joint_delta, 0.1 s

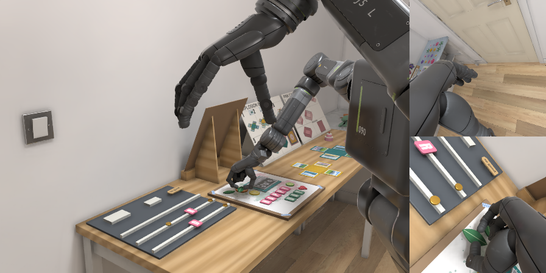R joints 41 96 -94 114 3 -31 103, 281 -497 47, 0 0 -100, 94 -35 0, 8, tips 18 30 107, 18 62 108, 7 45 63, -10 42 56, -22 42 51. L joints 94 59 -49 112 79 -107 46, 418 284 495, 0 0 -100, -100 0 0, 96, tips 15 12 123, 21 -106 124, 4 -106 125, -13 -107 122, -28 -104 102. Torso joints 385. Base. Camera 473 798 609, -4 -96 -27, -100 5 0

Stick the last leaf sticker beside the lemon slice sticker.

R492516442499352541599492t500504498i501493497m500500500r500500500l500500500 L500500500500500500500500 B500500500
